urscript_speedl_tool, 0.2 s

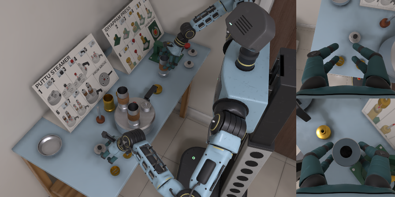R 89 1169 1162, -51 84 -21, -39 0 92, 57, tips 18 -36 131, 19 37 131, -19 37 131, -19 -37 131. L -169 1142 607, -52 83 21, 37 0 93, 32, tips 19 24 131, 19 -24 131, -19 -24 131, -19 24 131. Base. Camera 2022, 0 79 62, 100 0 0

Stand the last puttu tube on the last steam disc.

speedl(in_tool([-0.005, 0.002, 0.007, 0.00, 0.00, 0.00]), a=5) # right
rq_move(146) # right
set_thumb([0.000, 0.022, 0.000]) # right
set_index([0.000, -0.020, 0.000]) # right
set_middle([0.000, -0.020, 0.000]) # right
set_ring([0.000, 0.020, 0.000]) # right
speedl(in_tool([0.000, 0.000, 0.000, 0.00, 0.00, 0.00]), a=5) # left
rq_move(182) # left
set_thumb([0.000, 0.000, 0.000]) # left
set_index([0.000, 0.000, 0.000]) # left
set_middle([0.000, 0.000, 0.000]) # left
set_ring([0.000, 0.000, 0.000]) # left
set_base([0.000, 0.000, 0.00])
